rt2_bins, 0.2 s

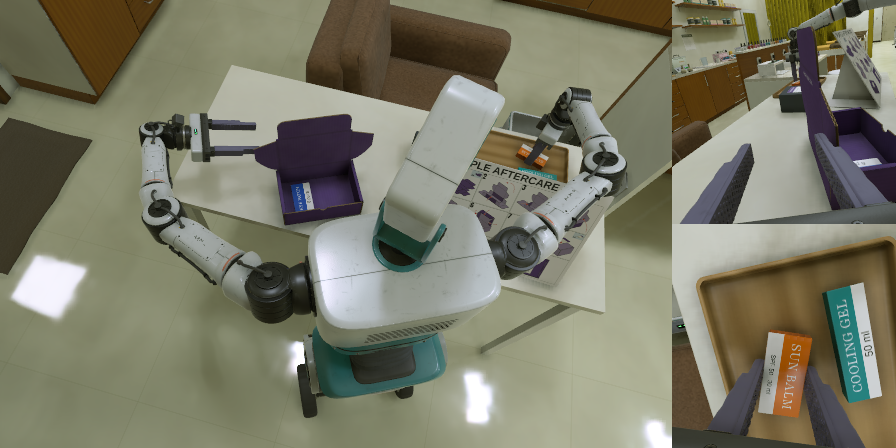R 469 -620 22, 0 0 -100, -70 71 0, 45. L 561 246 161, 1 -98 -21, -100 -1 0, 70. Base. Camera -212 207 1165, 42 -12 -90, -18 -98 5

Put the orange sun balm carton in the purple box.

0 128 128 128 128 128 128 172 128 128 128 128 128 128 115 128 128 128
